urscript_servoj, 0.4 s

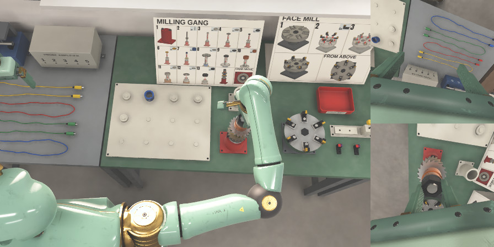R joints 70 86 -49 93 137 -132 129, 387 -550 274, 1 0 -100, 96 27 1, 35. L joints 135 29 -109 85 162 -116 91, 482 156 415, 0 0 -100, 0 100 0, 110. Torso joints 359. Base. Camera 11 -350 1301, 34 0 -94, -5 -100 -1
servoj([1.2181, 1.5024, -0.8557, 1.6281, 2.3942, -2.3018, 2.2551]) # right
rq_move(173) # right
servoj([2.3588, 0.4978, -1.9067, 1.4842, 2.8315, -2.0237, 1.5826]) # left
rq_move(0) # left
set_torso([0.359])
set_base([0.000, 0.000, 0.0000])

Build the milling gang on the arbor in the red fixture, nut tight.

servoj([1.2149, 1.5099, -0.8554, 1.6370, 2.3859, -2.2830, 2.2619]) # right
rq_move(80) # right
set_base([0.000, 0.000, 0.0002])
